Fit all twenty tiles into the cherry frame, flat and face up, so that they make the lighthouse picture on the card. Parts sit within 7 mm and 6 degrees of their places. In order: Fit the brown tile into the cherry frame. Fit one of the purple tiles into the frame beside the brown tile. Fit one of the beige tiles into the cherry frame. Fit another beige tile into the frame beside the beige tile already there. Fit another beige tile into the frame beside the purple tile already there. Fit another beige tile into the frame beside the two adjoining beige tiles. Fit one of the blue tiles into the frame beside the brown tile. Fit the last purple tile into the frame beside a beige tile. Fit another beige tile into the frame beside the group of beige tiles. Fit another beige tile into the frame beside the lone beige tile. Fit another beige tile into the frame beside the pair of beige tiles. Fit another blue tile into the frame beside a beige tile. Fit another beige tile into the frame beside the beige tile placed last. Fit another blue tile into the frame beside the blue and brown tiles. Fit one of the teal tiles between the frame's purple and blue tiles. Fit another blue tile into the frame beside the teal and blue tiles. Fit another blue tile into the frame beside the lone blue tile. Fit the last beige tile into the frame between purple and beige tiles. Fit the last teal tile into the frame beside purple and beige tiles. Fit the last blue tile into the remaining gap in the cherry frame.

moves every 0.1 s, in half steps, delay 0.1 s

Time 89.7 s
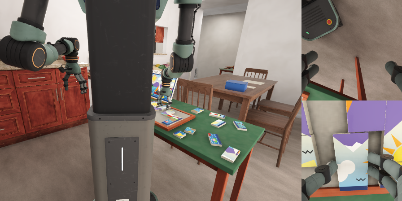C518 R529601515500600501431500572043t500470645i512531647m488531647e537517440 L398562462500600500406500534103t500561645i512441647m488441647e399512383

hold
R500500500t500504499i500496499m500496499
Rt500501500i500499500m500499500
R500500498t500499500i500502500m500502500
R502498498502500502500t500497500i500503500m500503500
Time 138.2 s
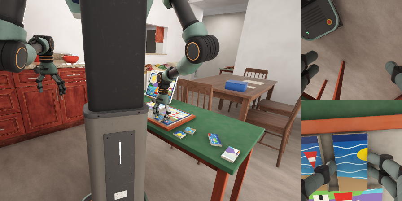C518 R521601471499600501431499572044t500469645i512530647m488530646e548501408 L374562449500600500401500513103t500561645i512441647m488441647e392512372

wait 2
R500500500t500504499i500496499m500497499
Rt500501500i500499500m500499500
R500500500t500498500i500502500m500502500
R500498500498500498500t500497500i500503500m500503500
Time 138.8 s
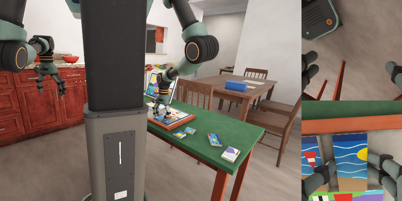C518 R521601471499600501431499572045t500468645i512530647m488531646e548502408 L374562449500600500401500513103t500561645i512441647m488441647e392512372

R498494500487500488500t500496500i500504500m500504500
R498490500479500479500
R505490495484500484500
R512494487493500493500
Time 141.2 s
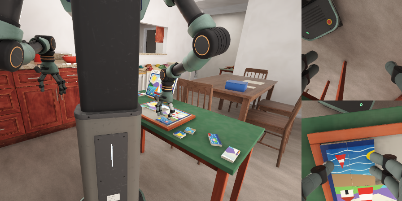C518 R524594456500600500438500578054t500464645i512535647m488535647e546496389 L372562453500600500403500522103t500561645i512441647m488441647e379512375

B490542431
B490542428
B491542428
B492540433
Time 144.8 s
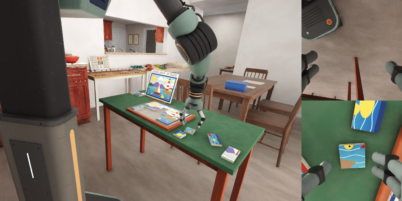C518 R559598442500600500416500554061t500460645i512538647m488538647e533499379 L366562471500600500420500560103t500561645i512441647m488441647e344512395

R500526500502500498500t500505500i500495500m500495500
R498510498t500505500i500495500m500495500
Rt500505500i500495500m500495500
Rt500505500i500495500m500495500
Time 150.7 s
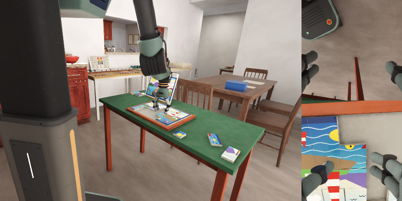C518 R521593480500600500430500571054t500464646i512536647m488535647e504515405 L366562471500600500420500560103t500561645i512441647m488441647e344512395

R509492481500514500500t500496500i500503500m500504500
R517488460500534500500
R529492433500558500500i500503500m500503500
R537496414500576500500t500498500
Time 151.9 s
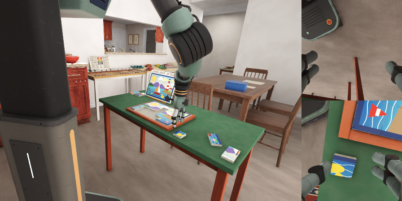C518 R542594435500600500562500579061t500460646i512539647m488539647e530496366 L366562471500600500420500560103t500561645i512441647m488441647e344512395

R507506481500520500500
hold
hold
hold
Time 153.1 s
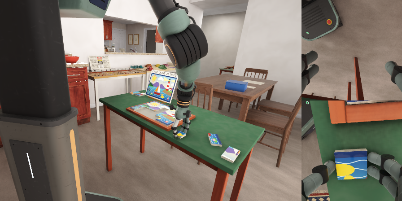C518 R543604431500600500572499569047t500467646i512531647m488531647e524501368 L366562471500600500420500560103t500561645i512441647m488441647e344512395

Rt500501500i500499500m500499500
Rt500504499i500498500m500498500
Rt500508498i500496499m500495499
R500500498t500511497i500494498m500493498
R500488498
R498472500500496500500i500493499
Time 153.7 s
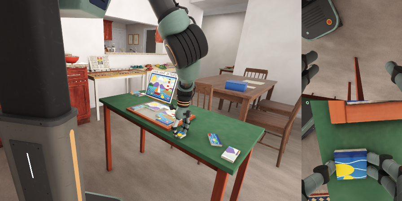C518 R543604431501600500572499569044t500469645i512530646m488529647e525500367 L366562471500600500420500560103t500561645i512441647m488441647e344512395

R488458513500478500500t500509498m500493499
R474452529500458500500
R452458556500434500500
R438470575498418500500
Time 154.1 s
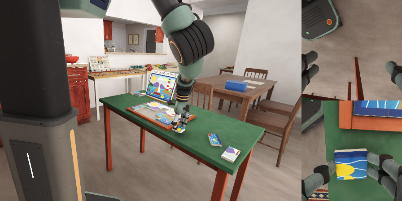C518 R539595436501600500555499583044t500469645i512530647m488530647e525500368 L366562471500600500420500560103t500561645i512441647m488441647e344512395

R430482586498412500500
R430494586500416502500
R430498586500416502500
R433500584500416500500
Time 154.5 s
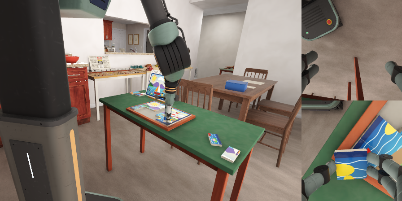C518 R525593454500600500495500600043t500469645i512530647m488530647e510512381 L366562471500600500420500560103t500561645i512441647m488441647e344512395

R431506584500416500500
R435514578500422500500
R450516560502440500500
R469514536502462498500
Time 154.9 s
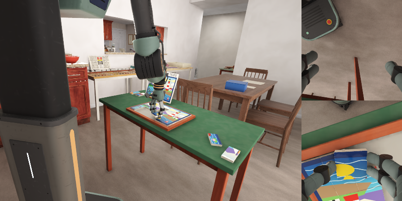C518 R510595472499600500439500580043t500469645i512530647m488530647e496517397 L366562471500600500420500560103t500561645i512441647m488441647e344512395

R486506514500482498500
R496500501500494500500
hold
hold
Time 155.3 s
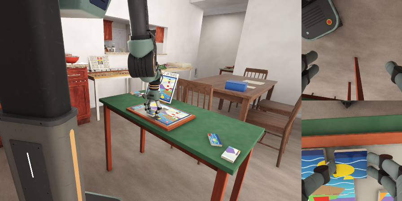C518 R508597475500600500430500571043t500469645i512530647m488530647e494517400 L366562471500600500420500560103t500561645i512441647m488441647e344512395

hold
hold
R500506498504500501500
R500514498506500503500
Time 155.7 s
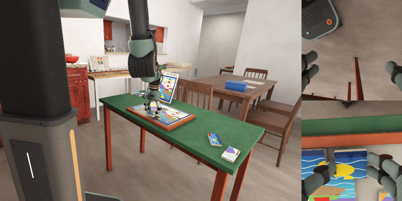C518 R508597475500600500430500572043t500469645i512530647m488530647e494517399 L366562471500600500420500560103t500561645i512441647m488441647e344512395

R500512498
R502506502
hold
R500502500
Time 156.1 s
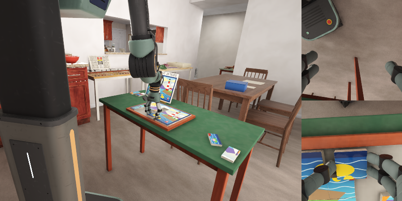C518 R508599475499600502430498572043t500469645i512530647m488530647e494517400 L366562471500600500420500560103t500561645i512441647m488441647e344512395

R500504498
R500504498
R500502498
R498502498
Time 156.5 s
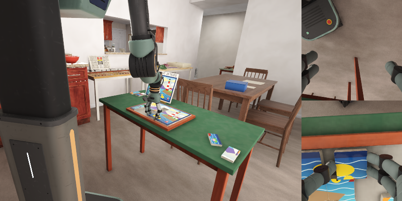C518 R508600476499600502430498572043t500469645i512530647m488530647e494517400 L366562471500600500420500560103t500561645i512441647m488441647e344512395

hold
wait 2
R500500498t500504499i500496499m500496499
Rt500499500i500499500m500499500
Rt500498500i500502500m500502500
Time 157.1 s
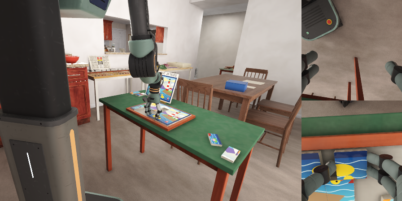C518 R508601476499600502430498572045t500468645i512530647m488530647e494517400 L366562471500600500420500560103t500561645i512441647m488441647e344512395

R500498498498500498500t500497500i500503500m500503500
R500494498486500486500t500496500i500504500m500504500
R498488500477500477500t500497500
R503490494482500484500t500499500i500502500
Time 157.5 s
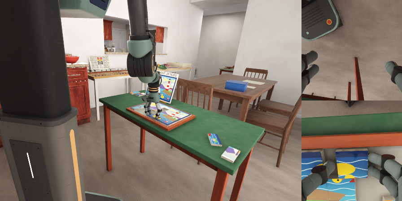C518 R508600475508599493431511571052t500464645i512534647m488533647e490517405 L366562471500600500420500560103t500561645i512441647m488441647e344512395

R512494485i500502500m500502500
R519496480i500501500m500501500
R519498480
R512500485
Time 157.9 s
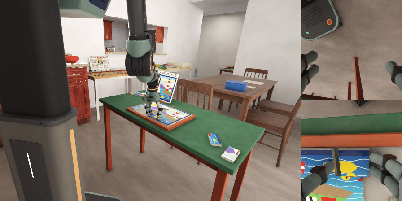C518 R511599472510599489431515571053t500464645i512535647m488535647e491517404 L366562471500600500420500560103t500561645i512441647m488441647e344512395

R507498491
R502488496
R500480498502500502500
R500474498511500511500
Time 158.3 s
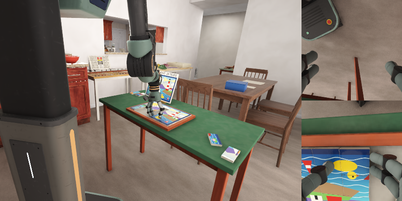C518 R512597471510599490431514571054t500464645i512535647m488535647e492517402 L366562471500600500420500560103t500561645i512441647m488441647e344512395

R500470498519500521500
R502480496516500516500
hold
hold
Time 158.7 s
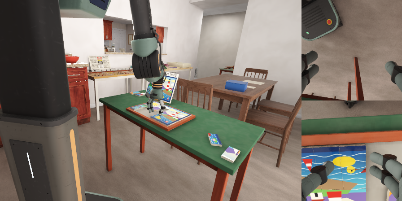C518 R512593471500600500430500572054t500464645i512535647m488535647e498517395 L366562471500600500420500560103t500561645i512441647m488441647e344512395

hold
R516492488500492500500t500495501i500504500m500504500
R538488473500482500500
R567490452500470500500t500496500
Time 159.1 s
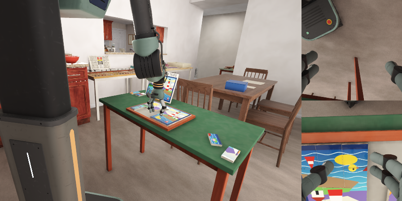C518 R516592469500600500426500567059t500461646i512538647m488537647e502516393 L365562471500600500420500560103t500561645i512441647m488441647e344512395

R589496439502462500500
R600500432500460500500
R600500432500460500500
R598498432500462500500
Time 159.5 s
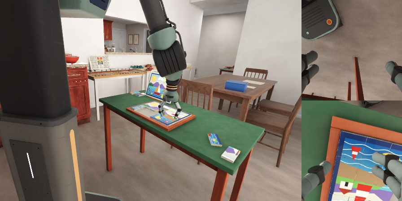C518 R536592455500600500409500543062t500460645i512539647m488539647e520508382 L366562471500600500420500560103t500561645i512441647m488441647e344512395

R598498432500464500500
R598498432500468500500
R600498432500474500500
R600498432500478500500
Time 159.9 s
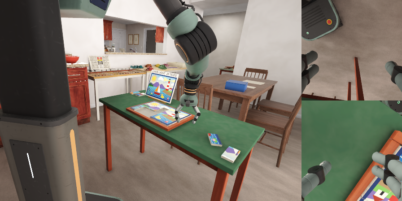C518 R558592441500600500402500519062t500460645i512539647m488539647e536495375 L366562471500600500420500560103t500561645i512441647m488441647e344512395

R600500432500484500500
R598506432
R595510436500500498500
R571512451500504498500
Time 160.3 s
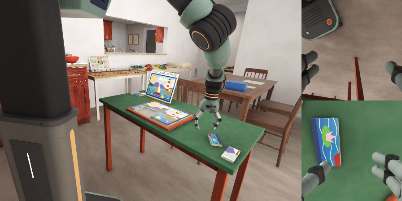C518 R577593428499600500401500513062t500460645i512539647m488539647e543488374 L366562471500600500420500560103t500561645i512441647m488441647e344512395

R542512469500506498500
R518506486500506498500
hold
hold
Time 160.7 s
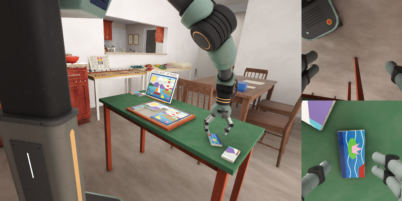C518 R585595422500600500401500516062t500460645i512539647m488539647e544487376 L366562471500600500420500560103t500561645i512441647m488441647e344512395

hold
hold
hold
R498524498500500502500t500505500i500495500m500495500
R498546498
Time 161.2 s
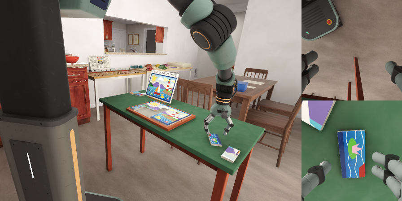C518 R585596422500600500401500516062t500460645i512539647m488539647e543489377 L366562471500600500420500560103t500561645i512441647m488441647e344512395

R496544501t500505500i500495500m500495500
R498526502t500505500i500495500m500495500
R498512500t500505500i500495500m500495500
Rt500505500i500495500m500495500
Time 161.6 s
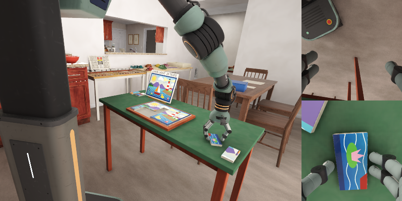C518 R585604422499600500401499516050t500466645i512533647m488533647e539494383 L366562471500600500420500560103t500561645i512441647m488441647e344512395

Rt500505500i500495500m500495500
Rt500501500i500495500m500495500
Rt500501500i500499500m500499500
Rt500505499i500496499m500496499
Rt500509498i500494498m500494498
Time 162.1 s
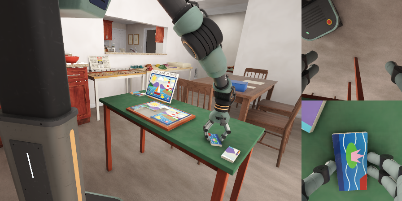C518 R585604422499600500401499516044t500469645i512530647m488530647e539495383 L366562471500600500420500560103t500561645i512441647m488441647e344512395

R500500498t500510497i500493498m500493498
R498486498t500509498
R496470499t500509498m500493499
R482456512500496500500i500493499
R462452527
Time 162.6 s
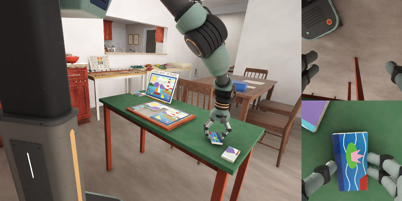C518 R584599423500600500401500515044t500469645i512530646m488530646e541491378 L366562471500600500420500560103t500561645i512441647m488441647e344512395

R433456548500512500500
R409464565500528500500
R398478573500544500500
R399490576500556500500
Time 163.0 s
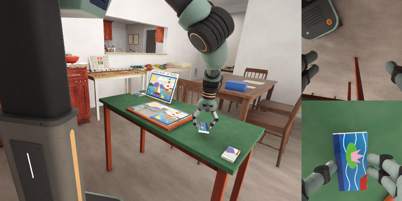C518 R566592436500600500406500533044t500469645i512530646m488530646e540491374 L366562471500600500420500560103t500561645i512441647m488441647e344512395

R402496574500562500500
R399498576500568500500
R397498575500574500500
R398498573500578500500
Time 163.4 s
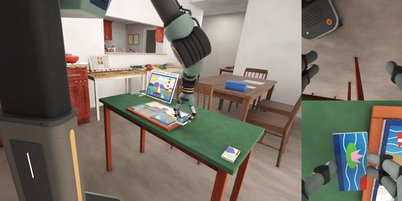C518 R545592453500600499434500575044t500469645i512530646m488530646e526504381 L366562471500600500420500560103t500561645i512441647m488441647e344512395

R400498574502580500500
R399498576502582500500
R400498574500582500500
R400496574500582500500
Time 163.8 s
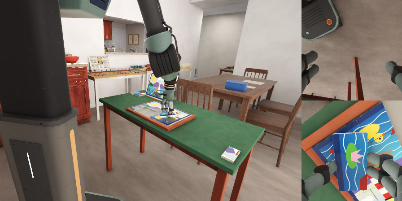C518 R523592469500600500489500599044t500469645i512530646m488530646e507515394 L366562471500600500420500560103t500561645i512441647m488441647e344512395

R402496572500582500500
R402500570500582500500
R400506574498580502500
R404514572493576505500
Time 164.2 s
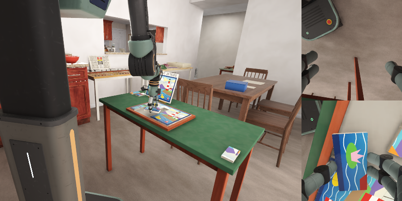C518 R501593486499600499548501588044t500469645i512530646m488530646e489517410 L366562471500600500420500560103t500561645i512441647m488441647e344512395

R429516553491556507500
R458514531493534507500
R482506512
R496500501500504502500
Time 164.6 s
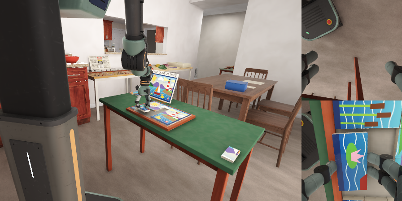C518 R490596494494600494571508570044t500469645i512530646m488530646e484514422 L366562471500600500420500560103t500561645i512441647m488441647e344512395

hold
hold
hold
hold
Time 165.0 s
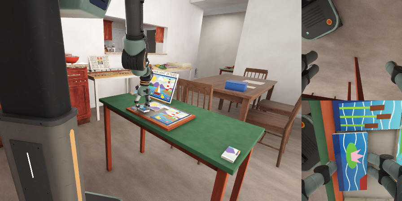C518 R490596494494600494571508570044t500469645i512530646m488530646e484514422 L366562471500600500420500560103t500561645i512441647m488441647e344512395

R502498498
hold
hold
hold
R501512496
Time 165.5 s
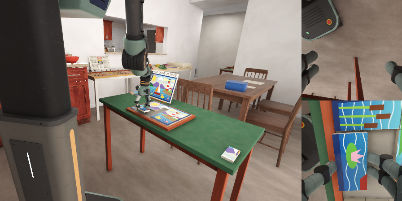C518 R491596494494600494571508570044t500469645i512530646m488530646e484514422 L366562471500600500420500560103t500561645i512441647m488441647e344512395

R501522496500500498500
R498518498
R496508499
R496500499
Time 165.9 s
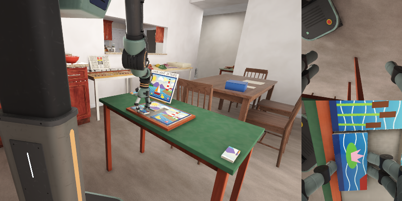C518 R490600494495600494571508570044t500469645i512530646m488530646e484513423 L366562471500600500420500560103t500561645i512441647m488441647e344512395

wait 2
R500498498
Rt500507499i500495499m500495499
R500500498t500502500i500498500m500498500
Rt500499500i500501500m500501500
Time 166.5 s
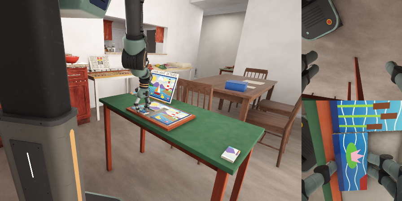C518 R490600494495600494571508570044t500469645i512530646m488530646e484513423 L366562471500600500420500560103t500561645i512441647m488441647e344512395

Rt500498500i500502500m500502500
Rt500497500i500504500m500504500
R500484498502500498500t500496500i500504500m500504500
R503470494504500497500t500489500i500512500m500512500
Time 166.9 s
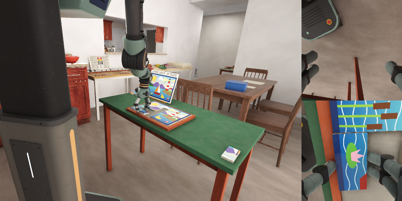C518 R490600494495600494571507570049t500466645i512533647m488533647e483514422 L366562471500600500420500560103t500561645i512441647m488441647e344512395

R516462482504500497500t500481500i500519500m500519500
R535462464504498497500t500476500i500525500m500525500
R563476438505492495500t500481500
R586490414505486495500
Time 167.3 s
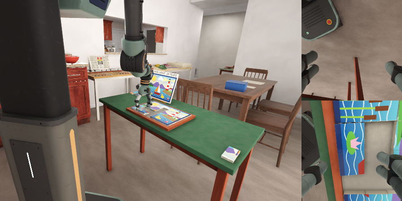C518 R495592489498600498571503571092t500445646i512554647m488554647e486517410 L365562471500600500420500560103t500561645i512441647m488441647e344512395

R597498404502480498500
R599500402502478500500
R597500406500476500500
R597500406500476500500
